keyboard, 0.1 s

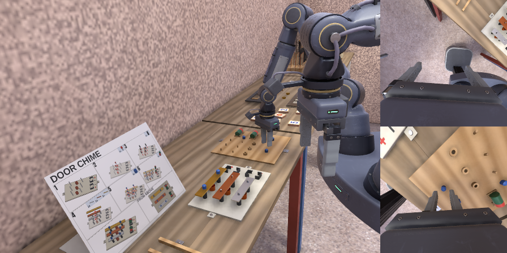R 287 601 1216, 0 100 0, -41 0 91, 29. L 219 292 523, 0 100 0, 1 0 100, 110. Base. Camera 651, -3 38 93, 100 9 0

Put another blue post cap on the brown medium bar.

R> f10
